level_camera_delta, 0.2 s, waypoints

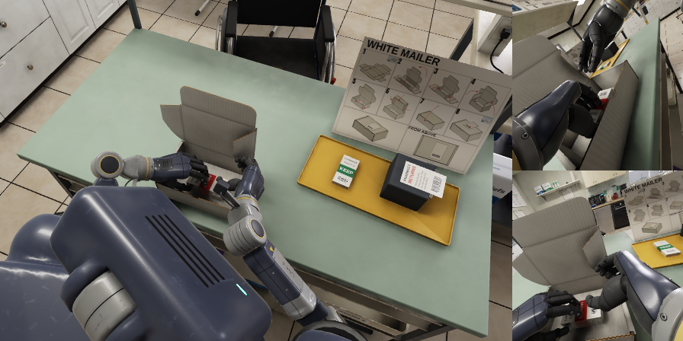R -35 779 494, -54 57 62, 69 -12 71, 53, tips 15 13 124, 21 82 126, 4 80 125, -12 81 122, -28 83 109. L -131 855 497, 43 90 11, -87 44 -21, 34, tips 15 -22 125, 21 -71 125, 4 -72 125, -13 -71 122, -27 -73 109. Base. Camera 1753, 3 84 54, 100 -4 0

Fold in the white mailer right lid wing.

R514499483496483502499t500500500i501500499m500500500r500500500l500500500 L499507500498500502484t500499500i500500500m500508499l500500500 B500500500
